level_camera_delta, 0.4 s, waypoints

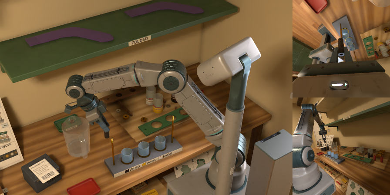R -171 1084 1254, 42 91 5, -10 0 99, 18. Base. Camera 1328, -1 60 80, 100 1 0

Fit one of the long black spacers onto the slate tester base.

R508501502500500500494 B500500500
